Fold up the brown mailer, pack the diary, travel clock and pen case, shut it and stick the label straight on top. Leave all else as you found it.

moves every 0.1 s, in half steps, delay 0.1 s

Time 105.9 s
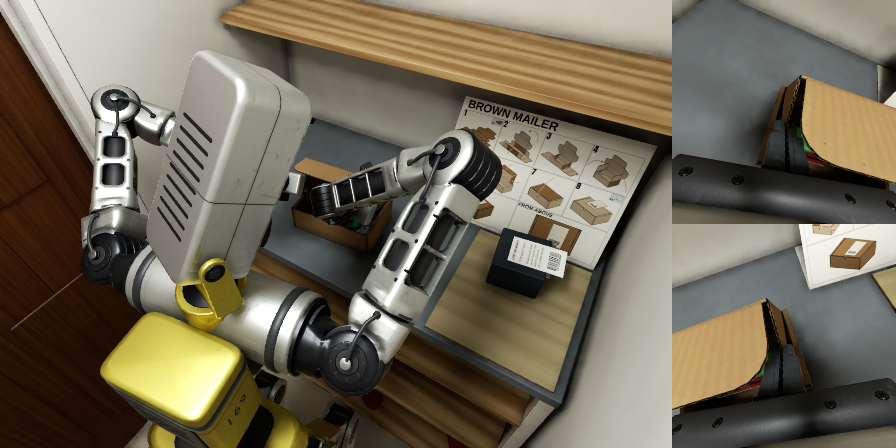C548 R511680427539566564582506443002e539599364 L471680449534566567591495458002e389612430

R514530510526500485500e497552537 L514532508524500485500e536538518
R509518504515502493500 L509520504513500492500
hold
R500500500498500500500
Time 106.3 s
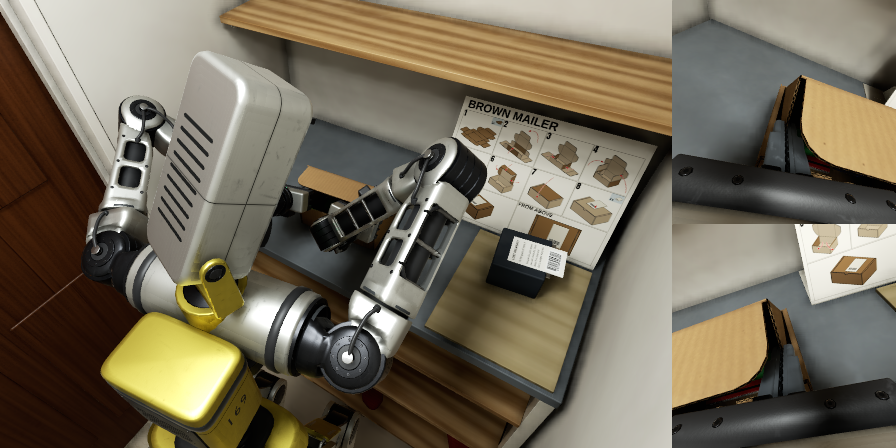C548 R514685428545550574583507445002e537607371 L474685451541549577590492457002e396619433

hold
R500502500
R500502500500500500514
hold
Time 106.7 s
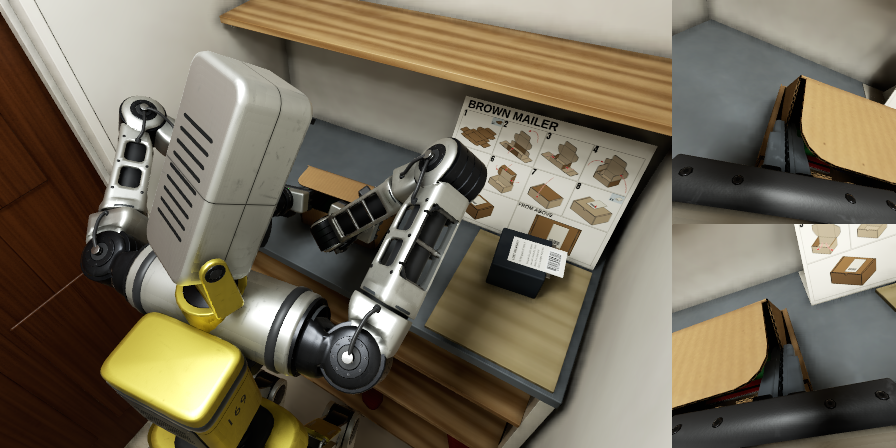C548 R514685428545550574583507445003e538607371 L474685451541549577590493457002e396619433

hold
hold
R498496498
R493486483497496496500
R498476468493492495500
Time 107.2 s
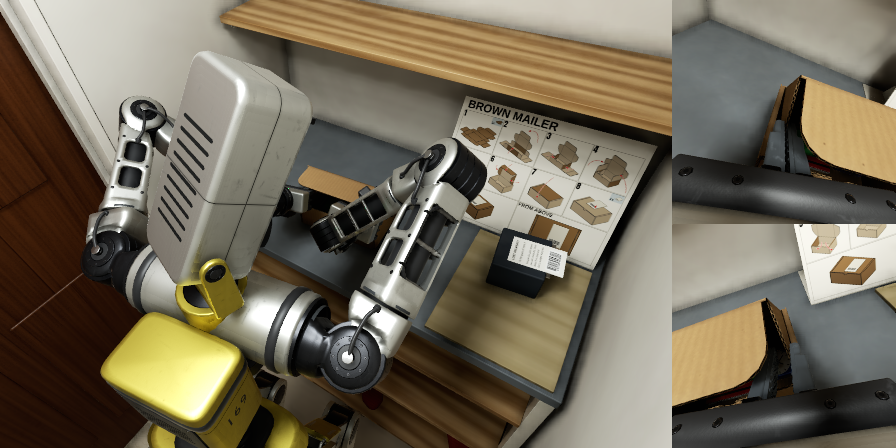C548 R513685428545550574583507445016e538607371 L474685451541549577590493457002e396619433

R533476459485494505500e563480435
R568482461475500517500e613506398
R573484476472500523500e616526387
R555484498472498523500e583530408
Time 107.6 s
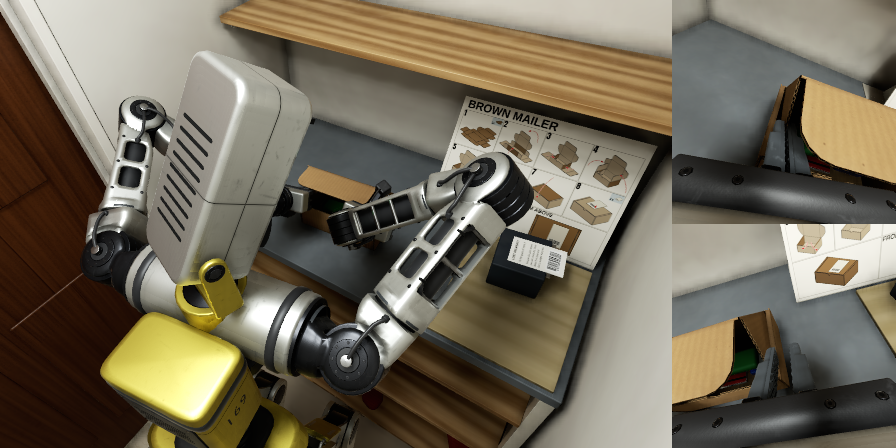C548 R522680419539562568584505446016e550605358 L474685451541550577590493457002e396619433

R534482520474496523500
R521480535474494525500
R514478542476494525500
R512480545476492525500
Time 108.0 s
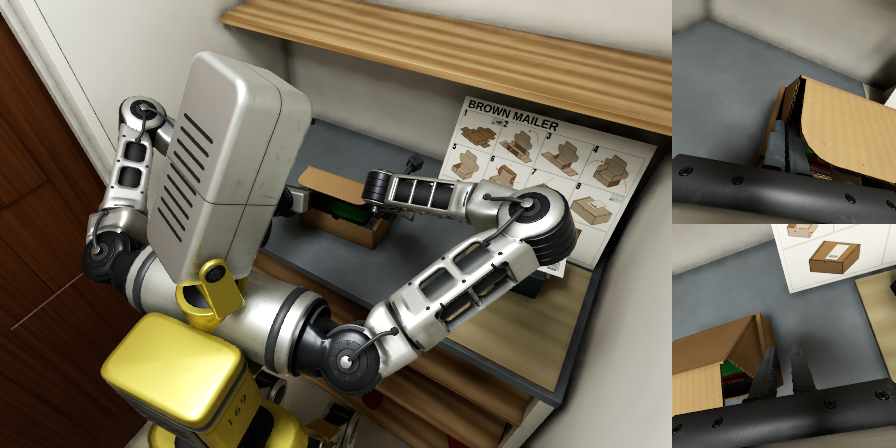C548 R529676424524580555585510448016e561608343 L474685451541549577590493457002e396619433

R509482547476492525500
R503484548476490527540
R497490549476490525540
R490496555476488523539
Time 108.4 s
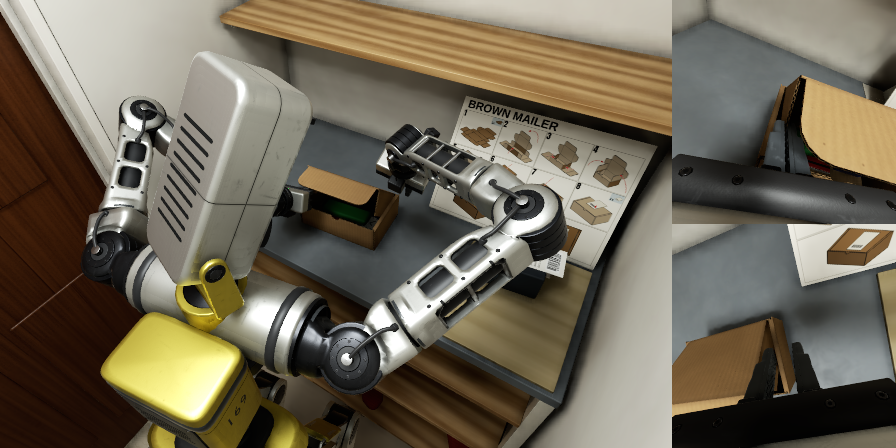C548 R530672434504591541585518450037e560610347 L474685451541550577590493457002e396619433

R475504562474488523500
R463518564475488521540
R458538559479490516500
R460556550486492511500
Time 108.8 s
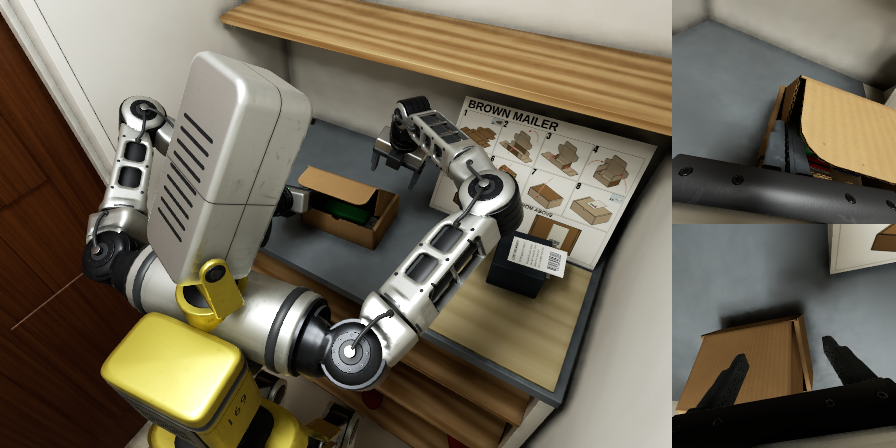C548 R526673446488596525586523454091e553617363 L474685451541550577590493457002e396619433

R469568532493496505500
R479566518
R489548508
R493528505 L500502500498500500514
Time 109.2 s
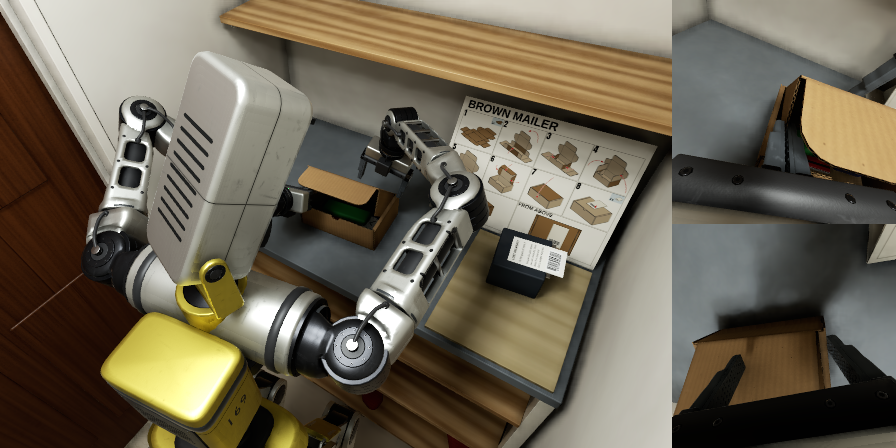C548 R518688453482597517586524455100e545626374 L474685451541550577590493457002e396619433

R496518503500500498500
R498518500500498498500 L497498496500500502500
R498518498 L489486486503506506500
L474478480502510510500
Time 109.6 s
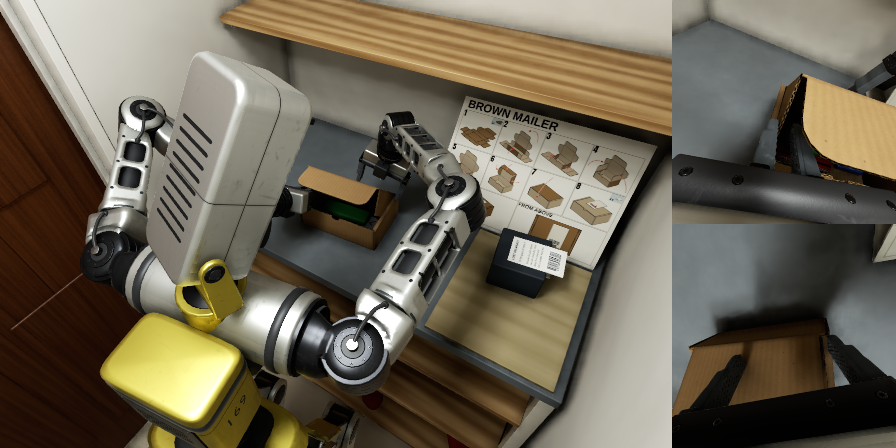C548 R518690454483597517586523455100e544628375 L473685450540550577590494457016e396619433

L446480506490506512500e416486483
L429480531478502512500e373504473
L432460531472500513500e381496461
L454438515472502515500e423474457
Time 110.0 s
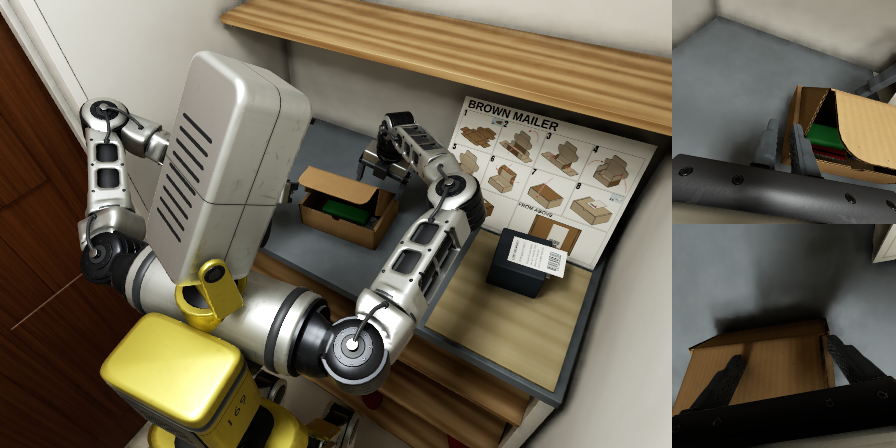C548 R518690454483597518586523455101e544628375 L463681451539558572589497454016e379617430

L484420493477504517500e467450463
L510416476482504513484e503442473
L540432464486504511500e543442488
L566458459489502508500e573448501
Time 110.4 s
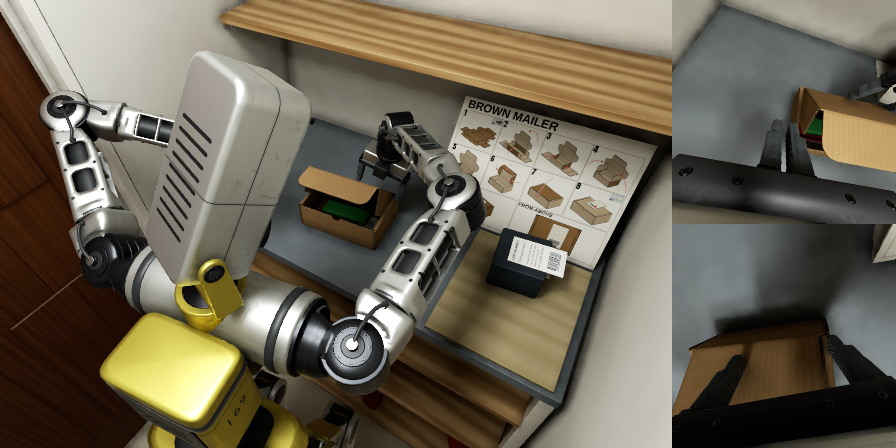C548 R518690454483597518586523455100e544628375 L459663449533574559587499452000e370608422

L582482459e595458507
L590496457e603470507
L592504459e606478503
L587512462e600486500
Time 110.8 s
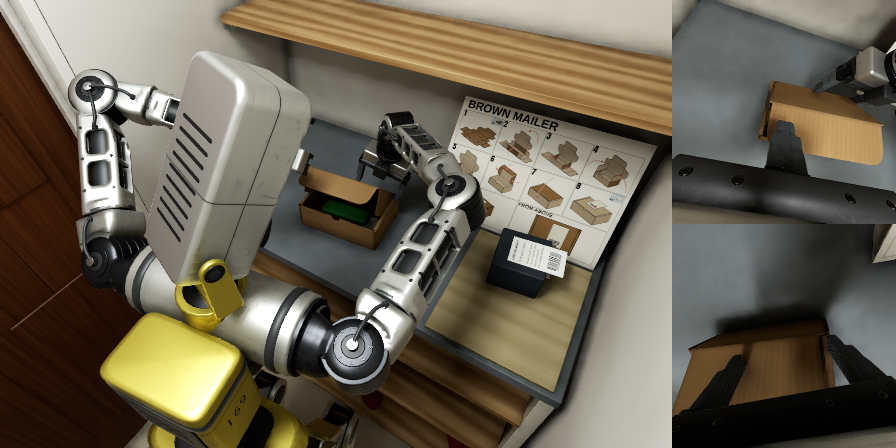C548 R518690454483597517586523455100e544627375 L477659439531577556587500451000e388599422

L562540470e580504504
L535560481e557516510
L513544492
L504516497
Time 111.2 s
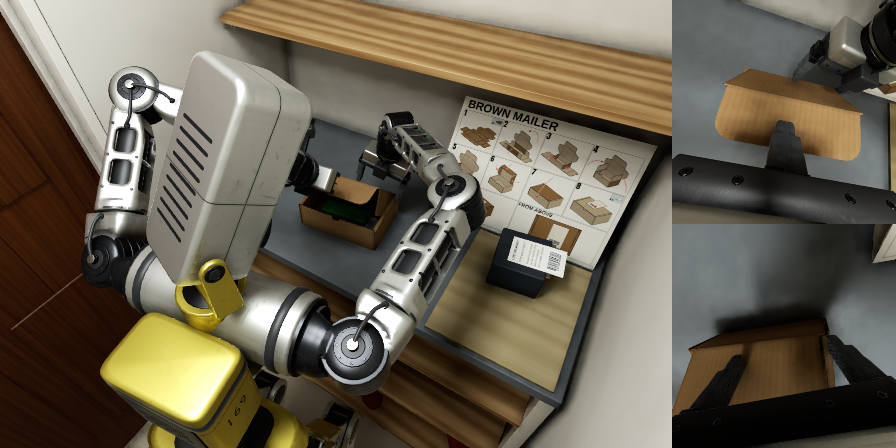C548 R518690454483597517586523455100e544627375 L488667433531577556587500451000e406599423

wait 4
L501502504
hold
hold
L503506504
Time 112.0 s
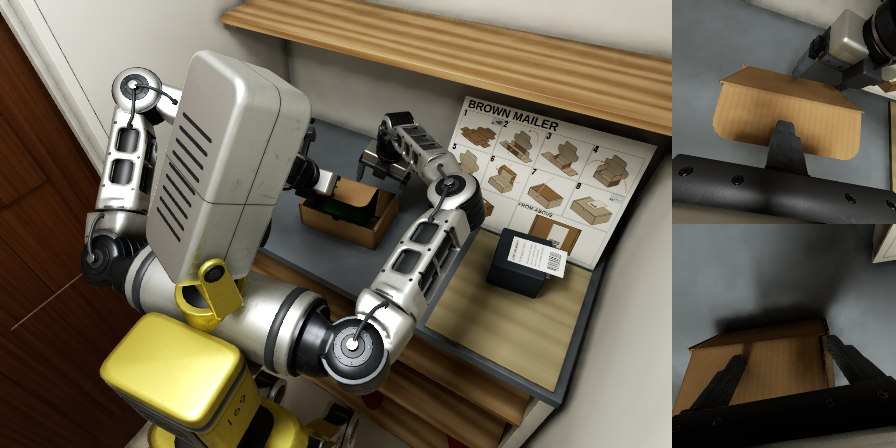C548 R518690454483597517586523455100e544627375 L488668433532576556587500451000e407600423

R497518496498496502500 L503524504
R495518497 L505542505500498500500
R495520497 L508548509
R495520497500496500500 L509546515
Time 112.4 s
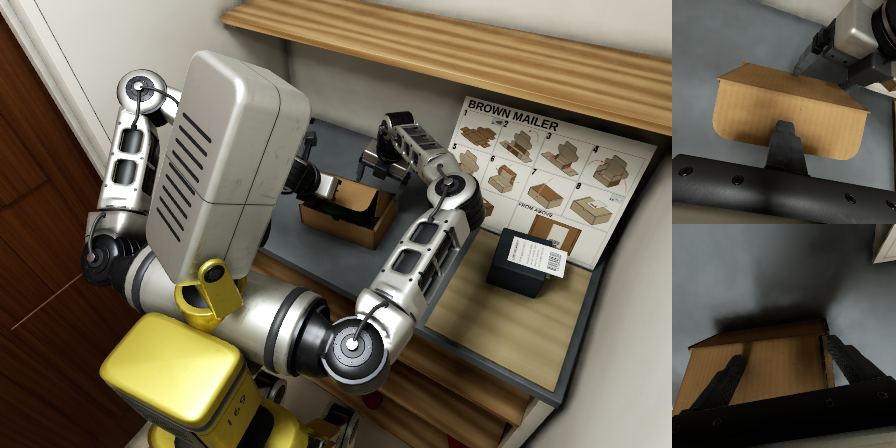C548 R518690454483597517587523456100e544628375 L488672434531576556588500452000e409602425

R495520497498496500500 L509542515
R495520497498494498500 L509540515
R495522495495492497500 L506540509e517518505
R495524495495492493500 L501540504e515514503
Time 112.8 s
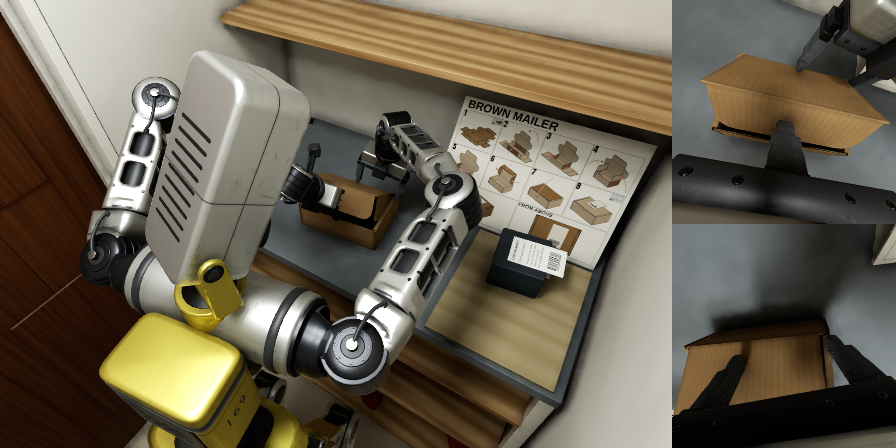C548 R518690454485598516588520458100e543627376 L490681436531576556588500452000e412607427

R495526493494490491500 L498536498
R495526495494490489500 L495532495
R495528495492490487500 L494526491
R495528495491492485500 L492518489
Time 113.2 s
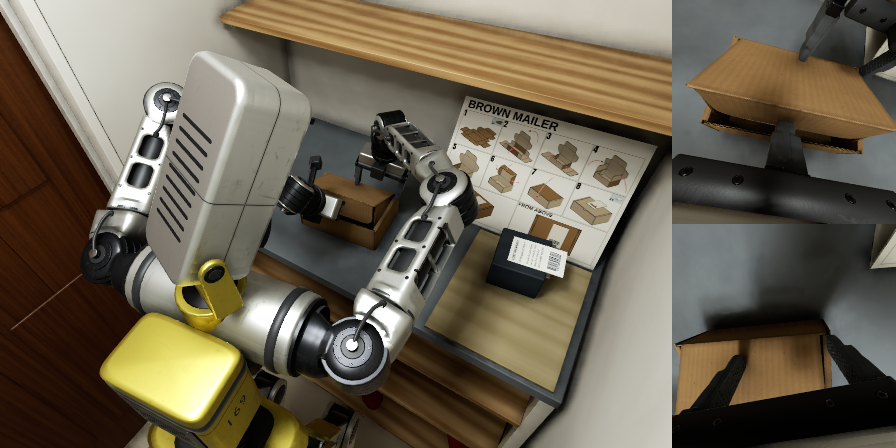C548 R517691453490599513591514461100e540627377 L489689435531577556588500452000e415610428

R497530494493494485500 L489504486
R497532494494496487500 L489490482
R497532496494496489500 L494490487
R497530496495498493500 L497496496
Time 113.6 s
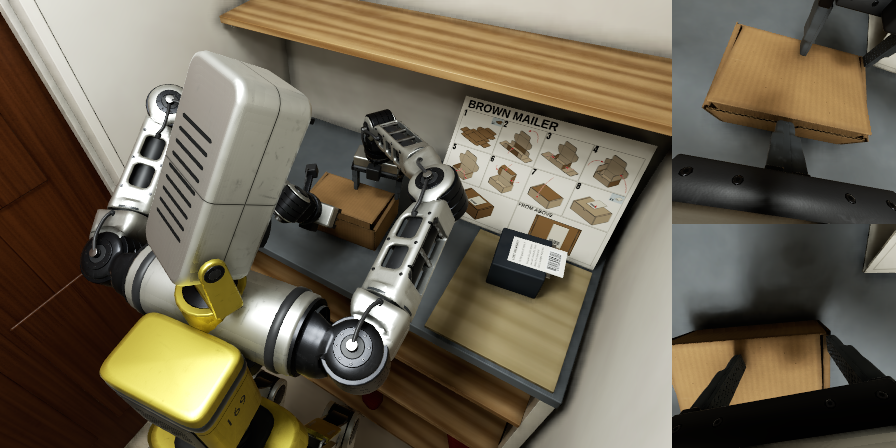C548 R517692453500600509593503464099e536626379 L487690431531576556588500452000e415611428

R497528496495498497500 L500500502
hold
hold
R497510496 L468474516487498508500
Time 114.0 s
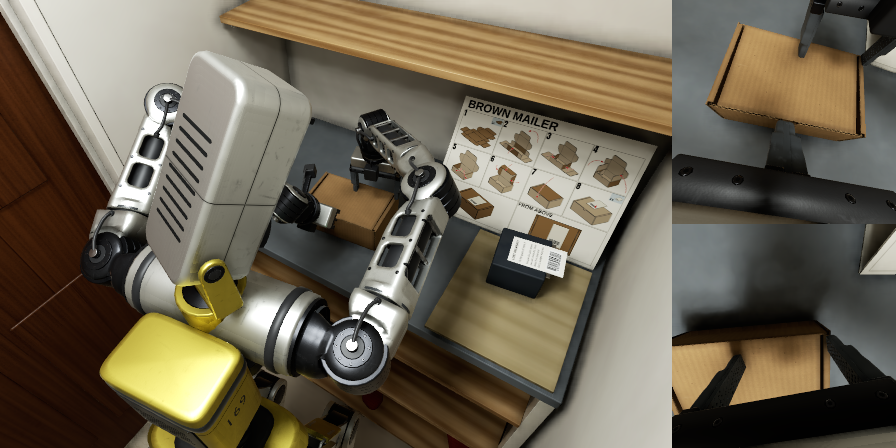C548 R517693453504600507594499465100e534626381 L487689430531576557588500452000e415610428

R501492494498498500493 L436448530476498515540e403462493
R517466483500500502500 L425442544474500513500e384470491
R540442472503502504500 L429450556476502511500e393490491
R565456456503502506500e564462448 L431458566476502513500
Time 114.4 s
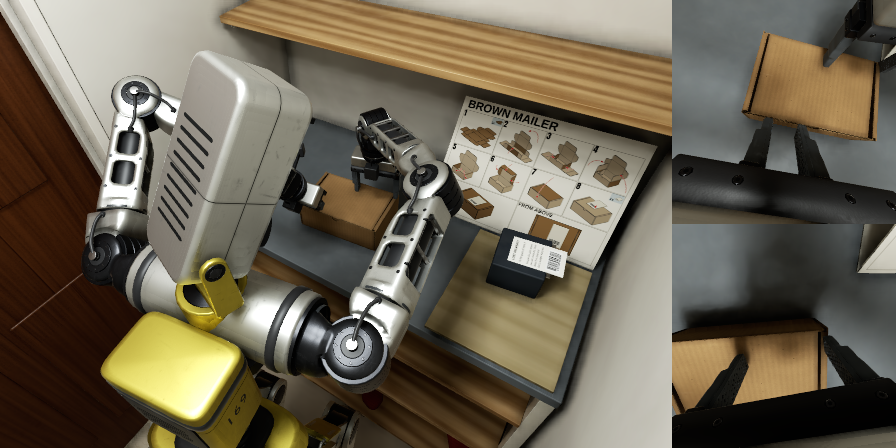C548 R518690451504600506594499465093e536624379 L476681436525585546588500453040e399605427

R579482445503502506500 L432462572478500512500
R586496439503504506500 L432464573480500512500
R588496439503504506500 L432464573480500512500
R588496439503504506500 L430466572478500512500
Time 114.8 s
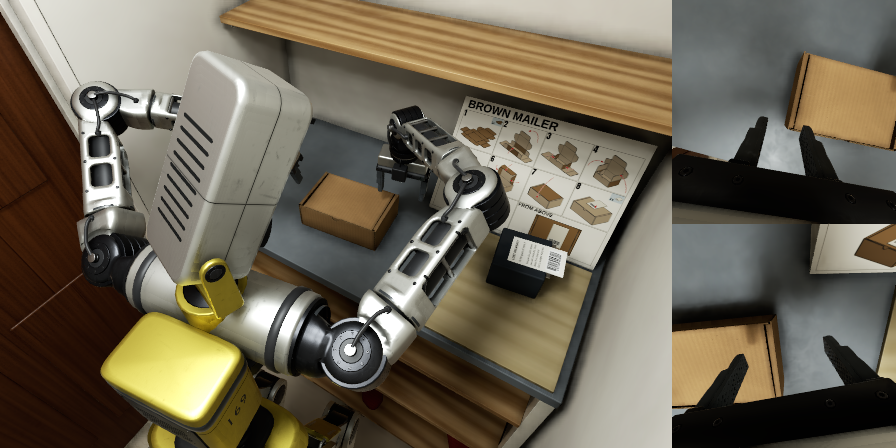C548 R533684440500600509593503463093e551619366 L462672451518593531588500452040e382607426

R586496439503502506500 L435468567480502512500
R586496439503502506500 L459480542487502508500
R588496439503504506500
R588496439503504506500e535508426
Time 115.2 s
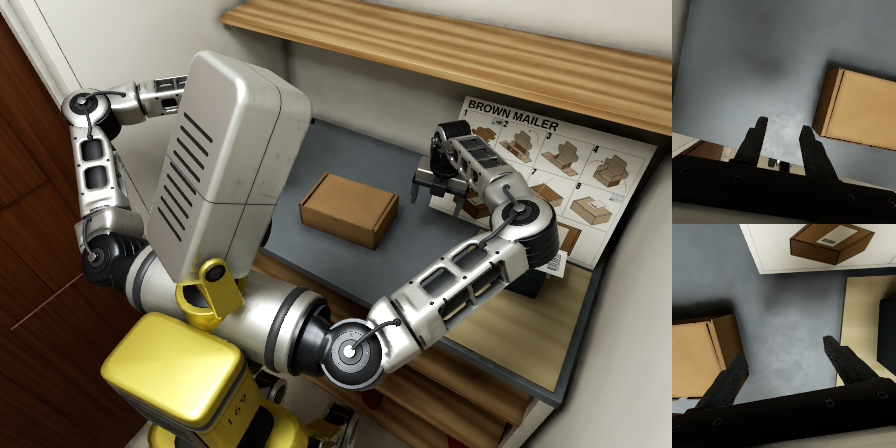C548 R550683428497599512592508462093e564620349 L450666464511598519588499452040e377610426

R588498439503504506500e530510429
R587498441503504506500e527518434
R589500443503504508500e521520439
R591500443505504507500e516518444
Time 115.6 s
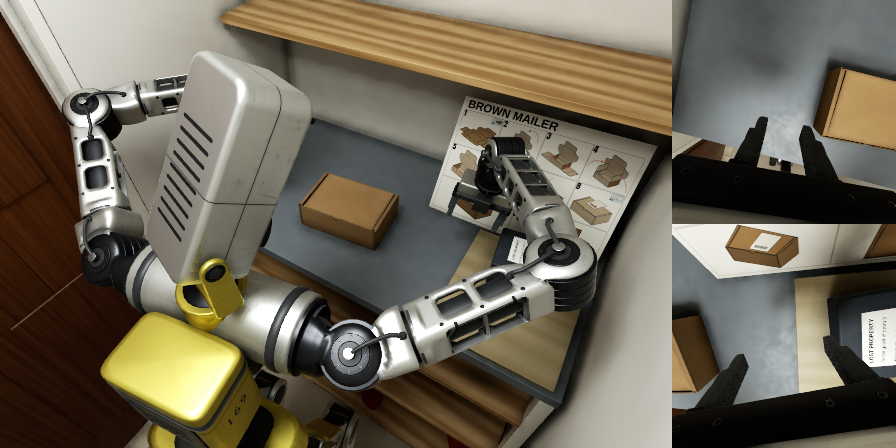C548 R571682413492598516590513459093e571623333 L449666464510598518587500451040e377610426

R591500445505504505500
R590502445505504505500
R590506447505504505500
R586512450505504505500
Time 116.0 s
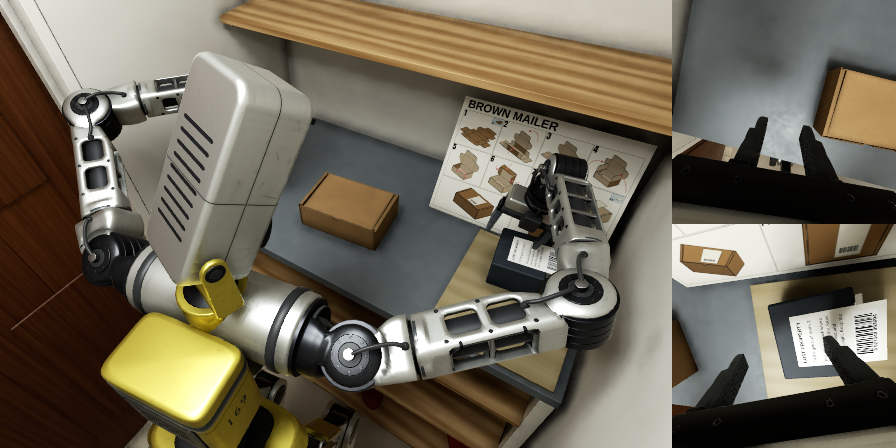C548 R590682401488597520588520457093e573627322 L449666464510598518587500451040e377610426

R575516456505504505500
R546512473
R517506491
hold
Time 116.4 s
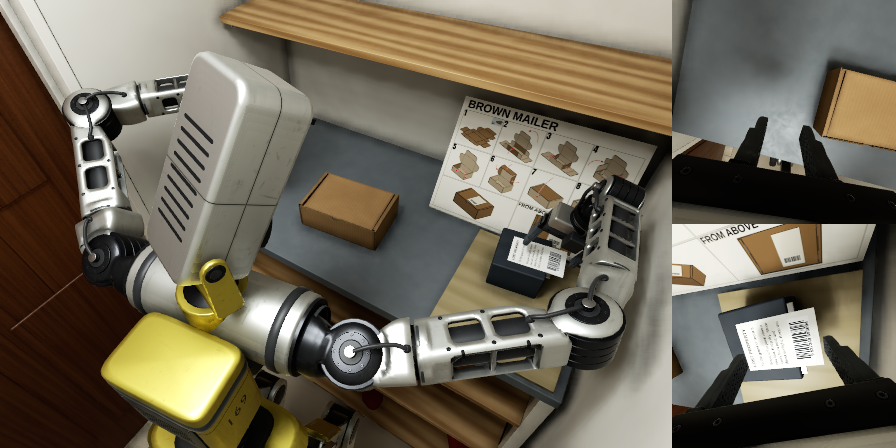C548 R605685392485596524586524456093e574631318 L449666464510598518587500451040e377610426

hold
hold
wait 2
L500498500
hold
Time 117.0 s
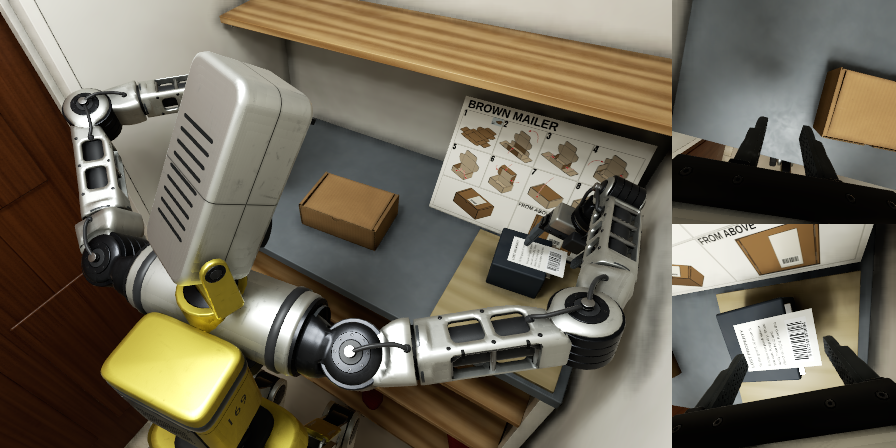C548 R605685392485596523586524456093e574631318 L449666464510598518587500451040e377610426

hold
hold
R499516504
R498530509
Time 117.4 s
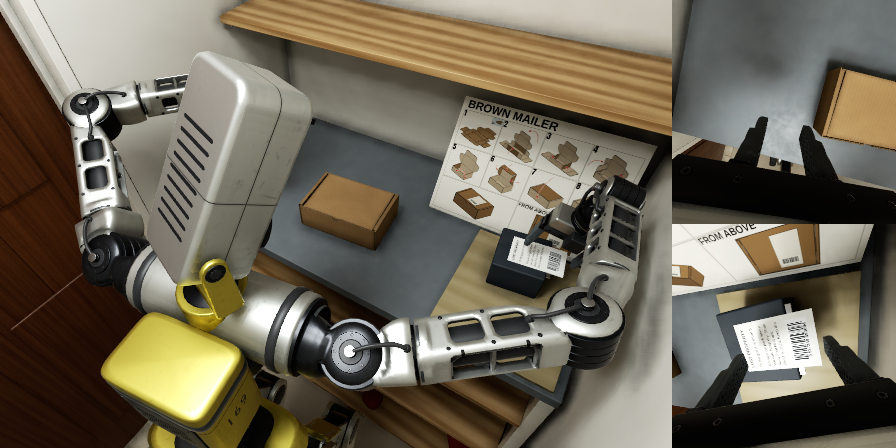C548 R605685392485596523586524456093e574631318 L449666464510598518587500451040e377610426

R496536511
R496532511500498500500
R494518509
R491502508
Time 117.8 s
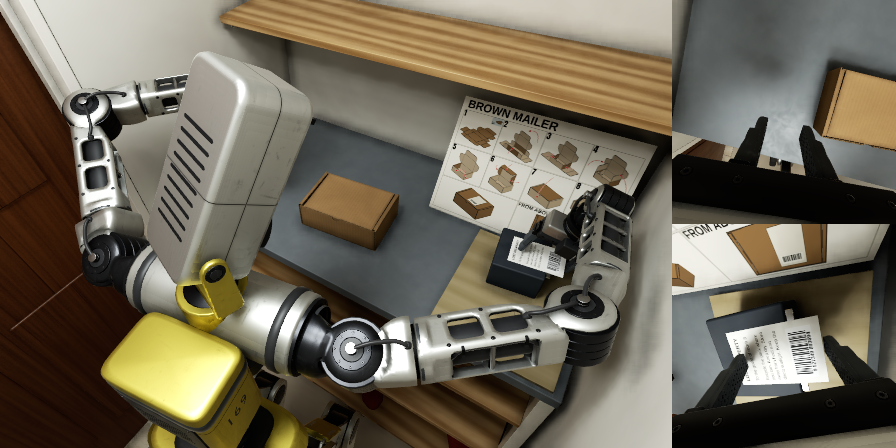C548 R604692394485596523587524456093e574633320 L449666464510598518587500451040e377610426

R492488503
R496478503
R492476503
R489476506
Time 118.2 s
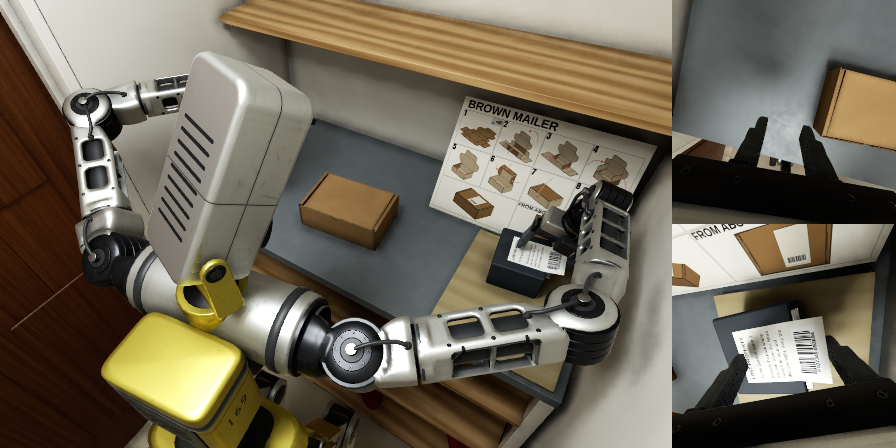C548 R603689395485596523587524456093e574632321 L449666464510598518587500451040e377610426

R487478506e498484498
R487480506
R491488504
R496496501
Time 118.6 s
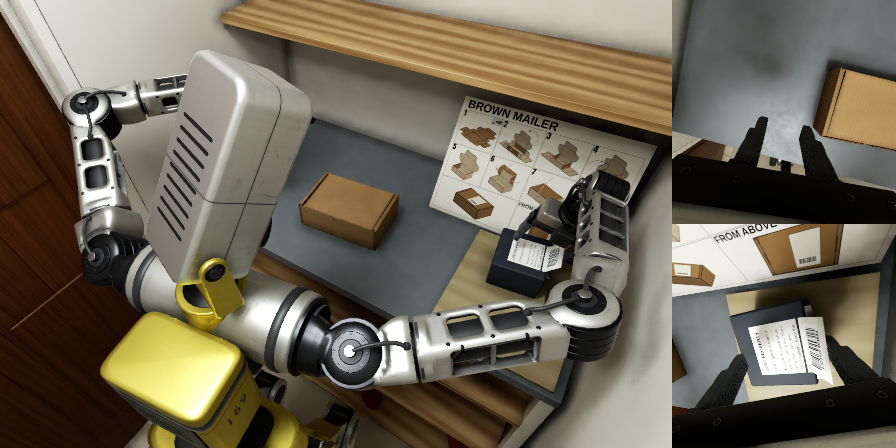C548 R601685396485596523587524456093e574629321 L449666464510598518587500451040e377610426

hold
hold
R526504487500500500460
R549508477500500500460
R537506481500500500460
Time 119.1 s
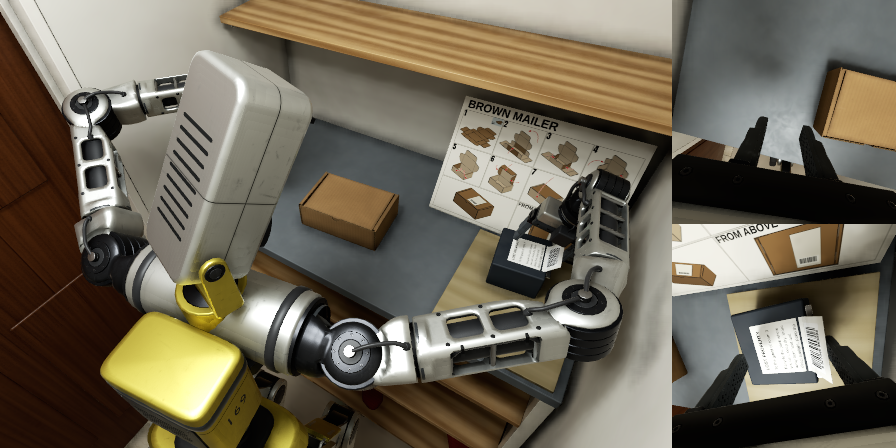C548 R602685395485596523587524456084e574630321 L449666464510598518587500451040e377610426

R513502494500500500460
R500500500500500500460
R491510504498498502480
R498508502500500500500
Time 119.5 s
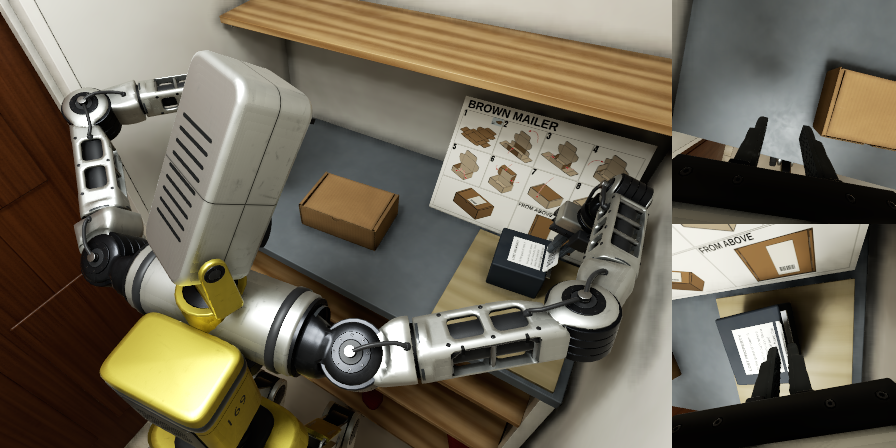C548 R607685393485596523587524456011e574630321 L449665464510598518587500451040e377610426

R498496500
R494480501
R491466506
R483456509
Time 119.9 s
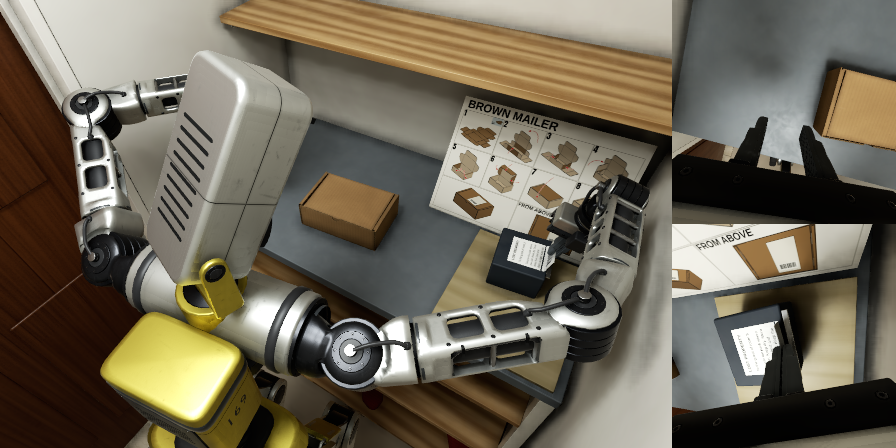C548 R607684393485596523587524456000e574630321 L449666464510598518587500452040e377610426

R479450510
R475448509
R471448507
R457452508502502500500
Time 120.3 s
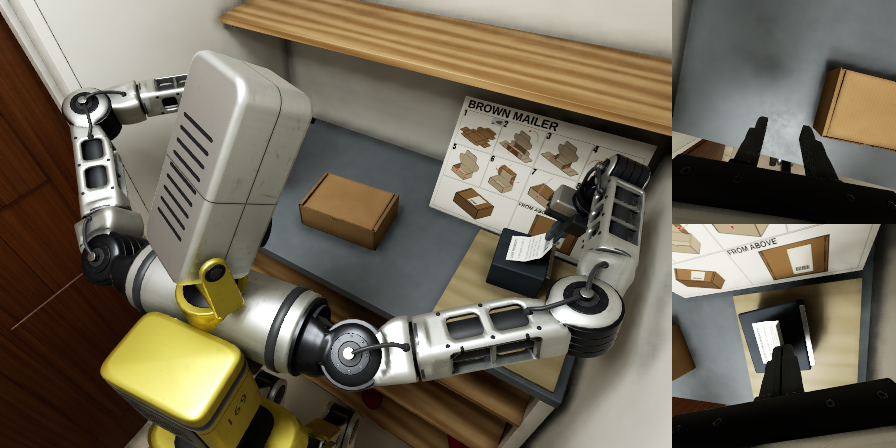C548 R603674395485596523587524457000e573627320 L449666464510598518587500452040e377610426

R447458508506502497500
R462474503
hold
R500500500500500502500
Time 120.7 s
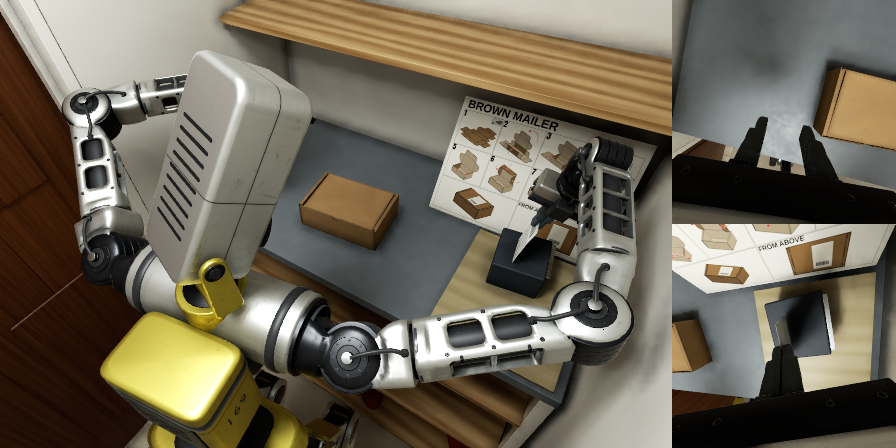C548 R594665396487596526587524456000e573625316 L449666464510598518587500451040e377610426

hold
R494500501500492500500
R465494507502456489500
R433486512505418481500e497490505
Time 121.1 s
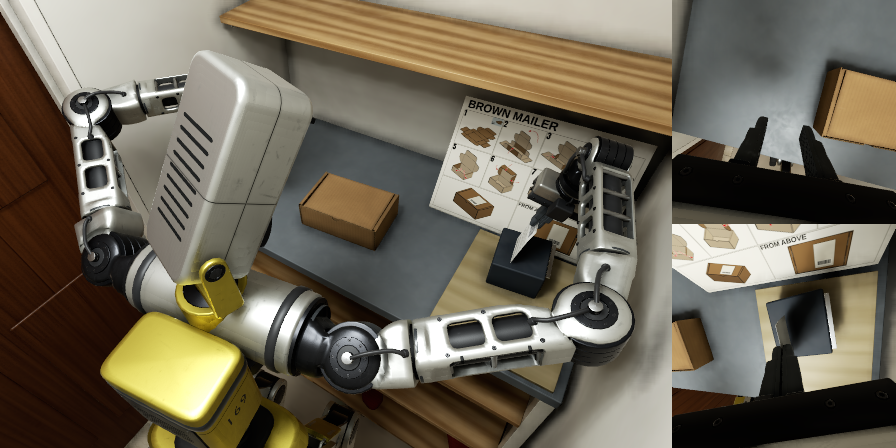C548 R593665396486596526588524458000e573625316 L449666464510598518587500451040e377610426

R420484517506400477500e494482513
R420486521504396477500e494484523
R423492526502396479500e492482536 L500500500
R427494532502396479500
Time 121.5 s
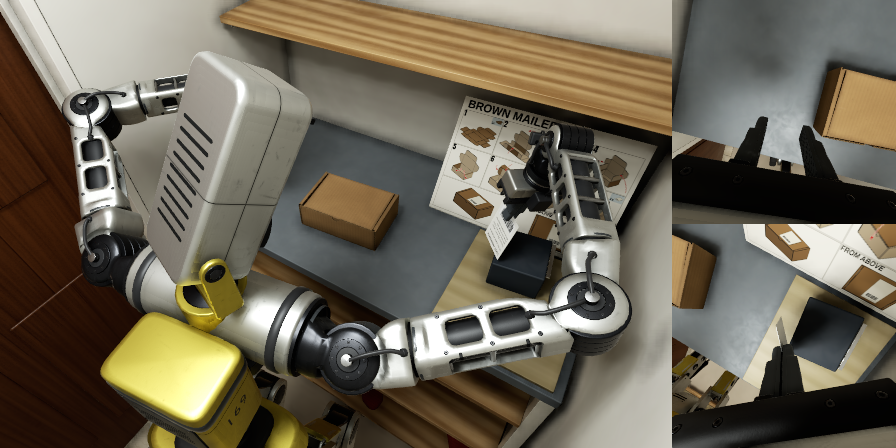C548 R578662400486597519597509524000e572622319 L449666464510598518587500452040e377610426

R429496535500394478500
R432498539500394478500
R432498541500396478500
R432500539498396478500e474480560
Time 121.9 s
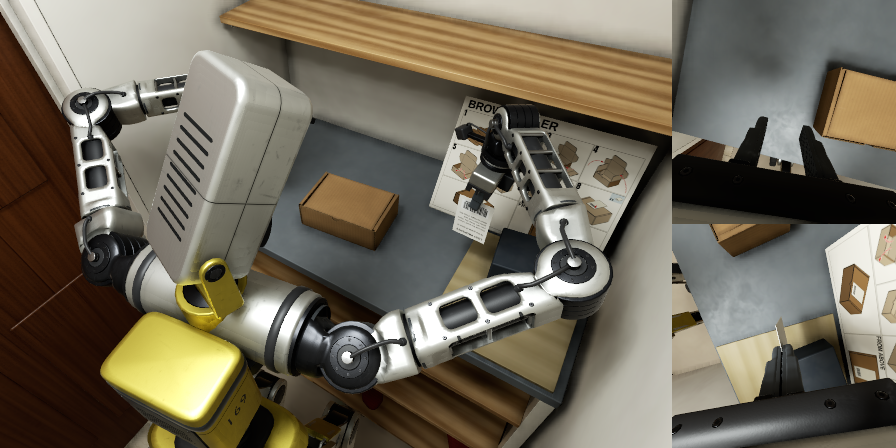C548 R563661408491599510552496585000e570618331 L449666464510598518587500451040e377610426

R432500539498396476500e470478560
R434502541497398474500e470482556
R434504541497398472500e468484557
R432506539496398468500e465486555
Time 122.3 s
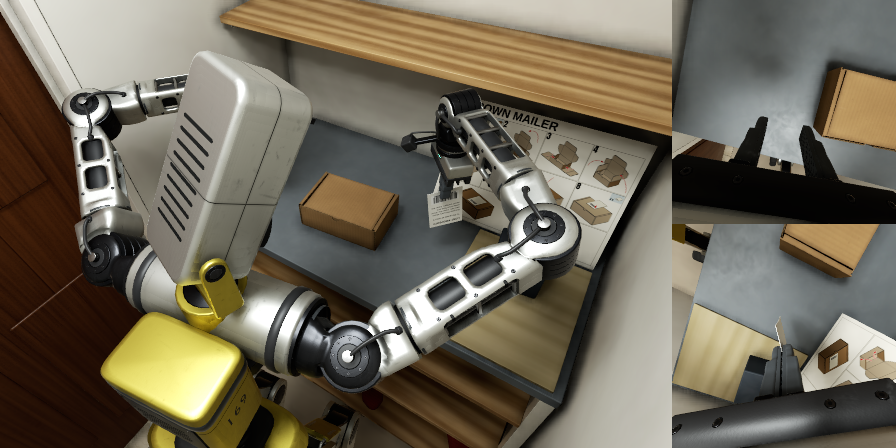C548 R548662416504600505477496597000e564614344 L449666464510598518587500452040e377610426

R432506539496398466500e461484552
R432506539495400464500
R434508539495402460500
R432510539492402459500
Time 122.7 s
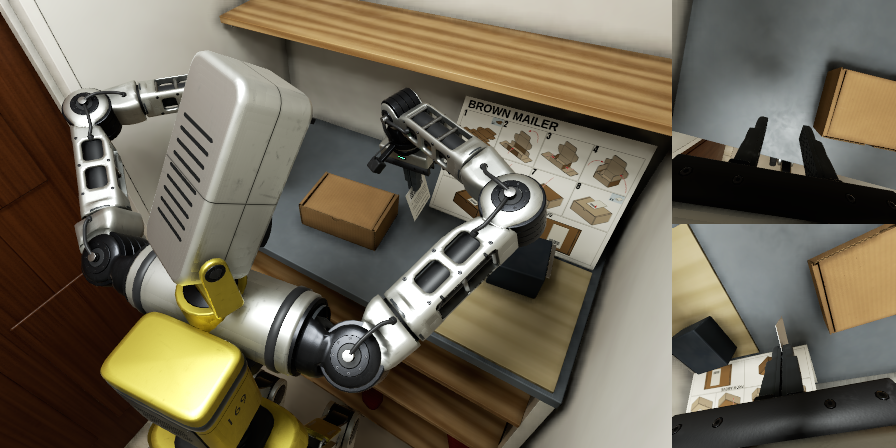C548 R534663425523597511417513555000e556611355 L449666464510598518587500452040e377610426

R432510539492404455500
R432510539493406452500
R430510541493408450500e448484536
R430508541492410447500
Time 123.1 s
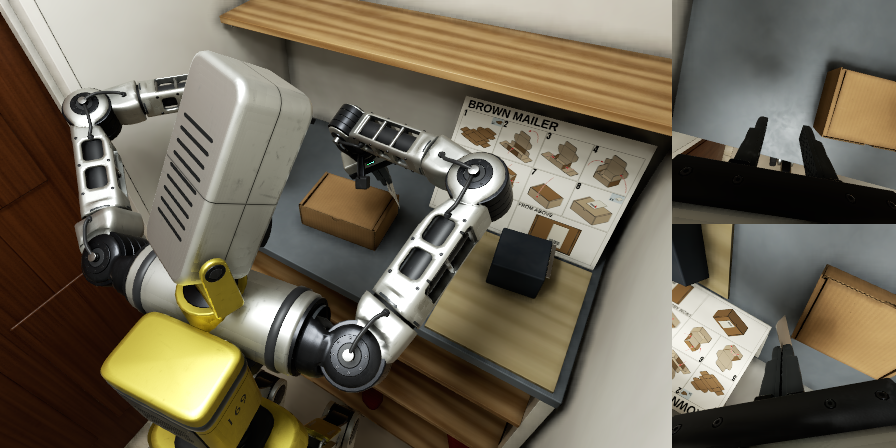C548 R519665434540587529411545488000e546609365 L449666464510598518587500452040e377610426

R432508539492414445500
R437510534495424448500
R461506521498454468500
hold
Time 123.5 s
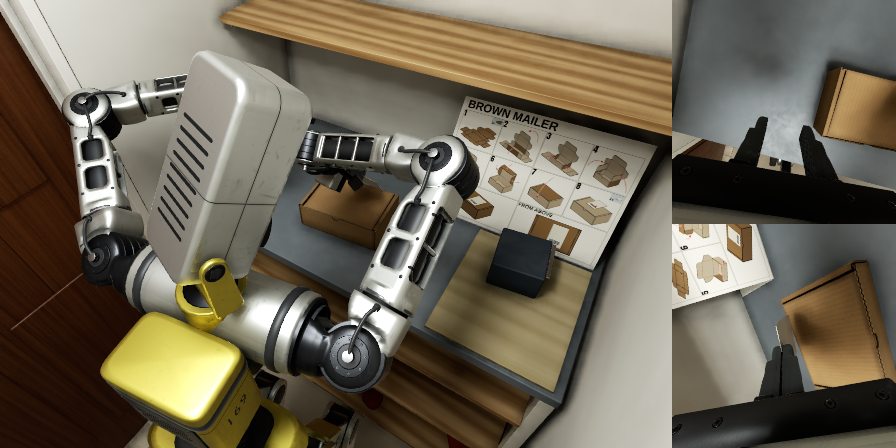C548 R505667442546572552458569441000e535606372 L449666464510598518587500452040e377610426

R500500500500498500500
hold
R500504500
R498524498
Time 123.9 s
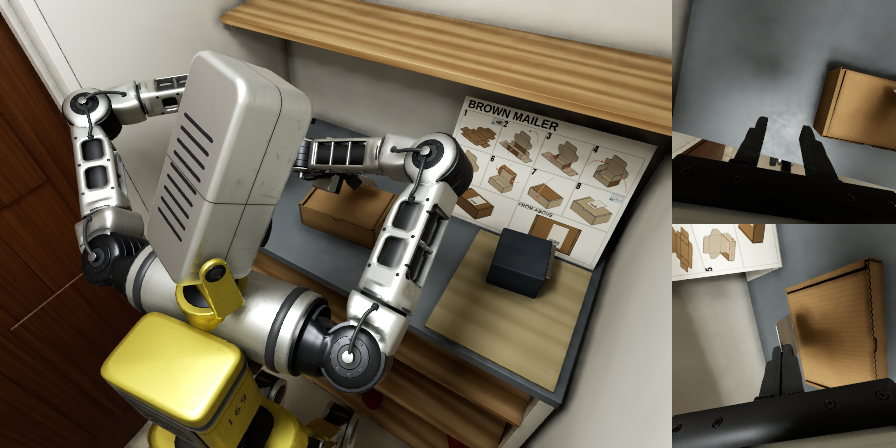C548 R503667443546570555466571438000e533606373 L449666464510598518587500451040e377610426

R495544495500498500500
R495550493
R494544491
R494540487
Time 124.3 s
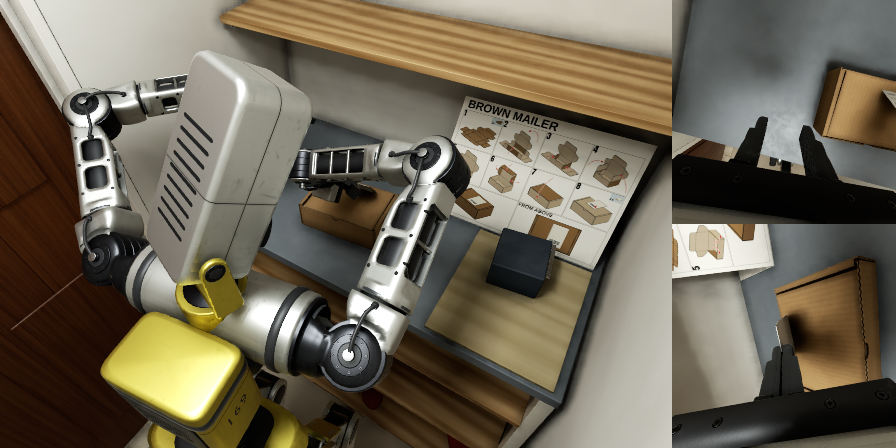C548 R503675442546570555467571438000e533609374 L449666464510598518587500451040e377610426

R491536485
R494522489
hold
hold
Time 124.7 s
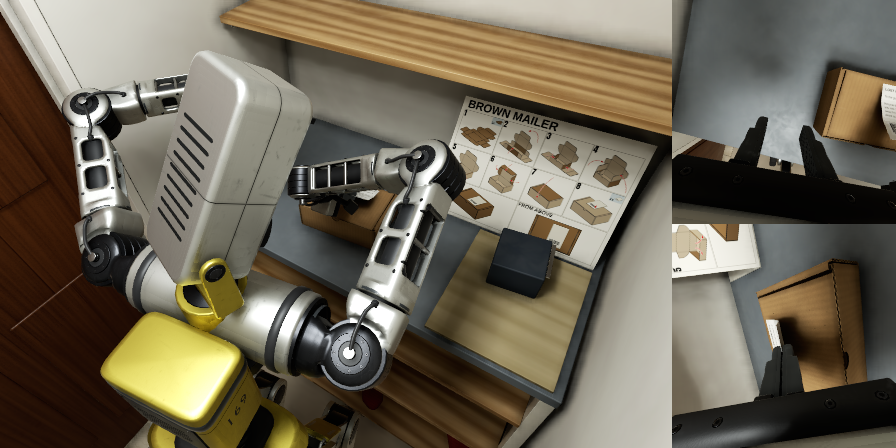C548 R501682440545570555467571438000e532612376 L449666464510598518587500451040e377610426

hold
hold
R497514492498502502500
R493528485
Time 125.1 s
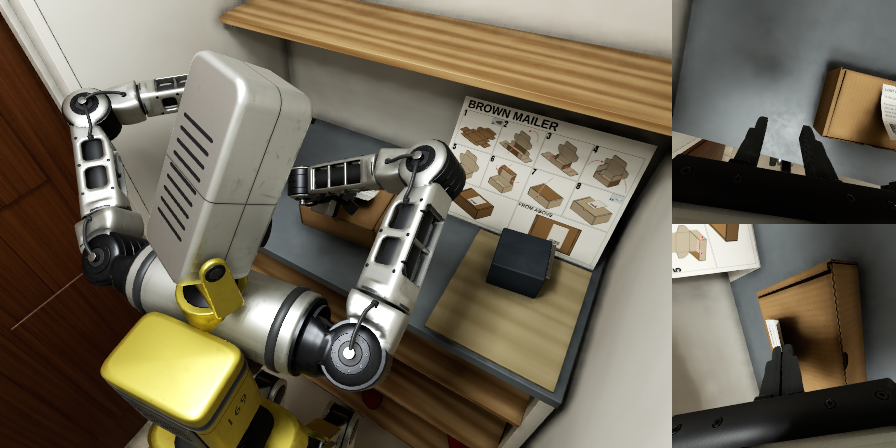C548 R501682440545570555467571438000e532612376 L449666464510598518587500451040e377610426

R494532487500502500500
R497528492
hold
R500506498
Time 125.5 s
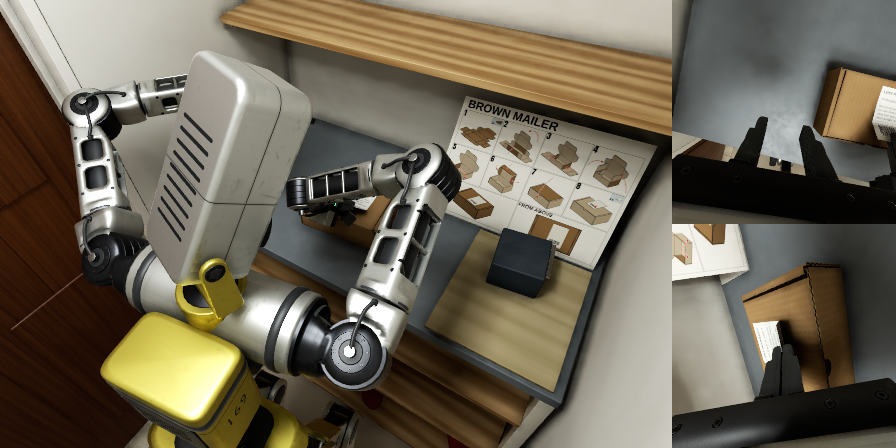C548 R500688437546570555466571438000e531615378 L449666464510598518587500451040e377610426

hold
hold
R500500500
R500500500500500500512
hold
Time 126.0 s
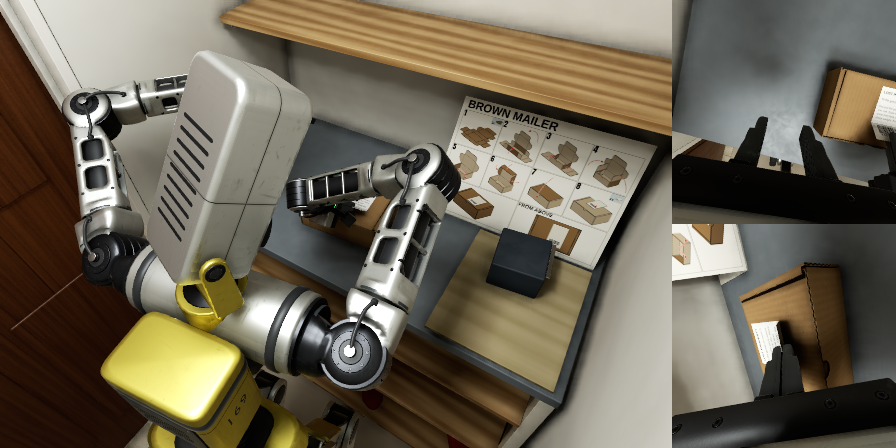C548 R500689437546570555466571438000e531615378 L449666464510598518587500451040e377610426

hold
hold
R500498498
R494494487
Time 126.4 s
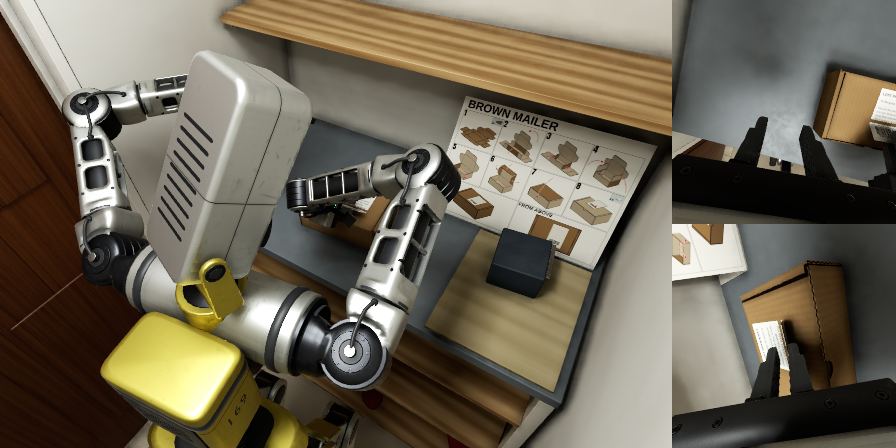C548 R500689437546570555466571438012e531615378 L449666464510598518587500451040e377610426

R487490474
R482484467
R482480469500502502503
R491466483500520510500
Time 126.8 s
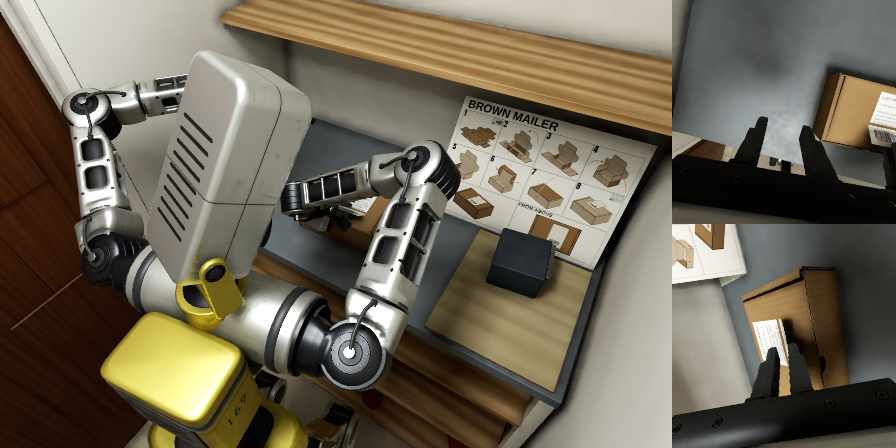C548 R497686432546570555465571438012e531613378 L449666464510598518587500451040e377610426

R500456500502540520500
R506468513503560528500
R509490517506572533500
R510502519509580537500
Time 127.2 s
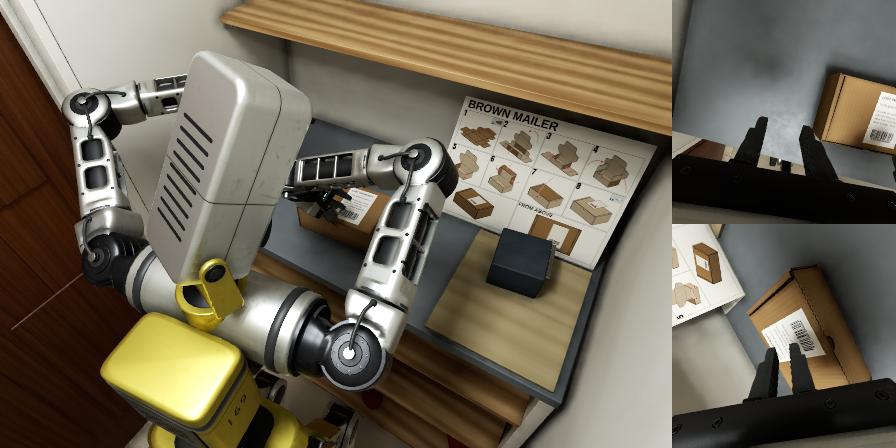C548 R497679432550577540436564456015e530612377 L449666464510598518587500451040e377610426

R512504520511586537500
R512504520512590534500
R510504521514590532500
R510506521516592532500
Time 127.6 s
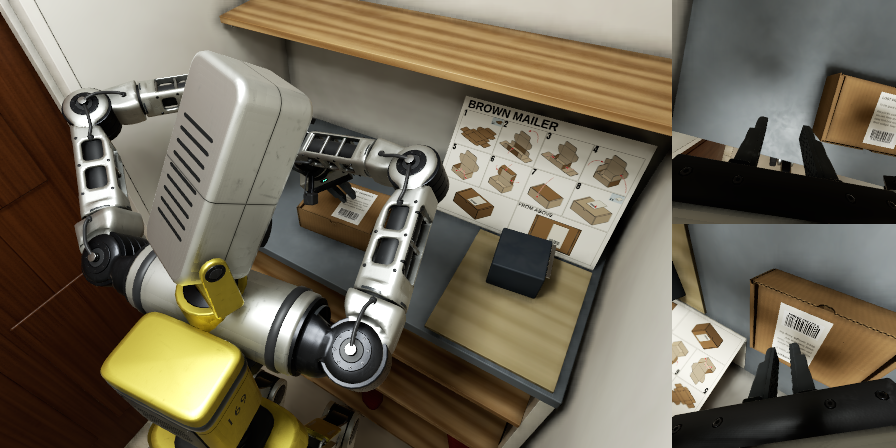C548 R499680436546588516411544513015e528618381 L449666464510598518587500451040e377610426

R510508519518594529500
R509510517517594527500
R509512517517594525500
R511516516517594525500
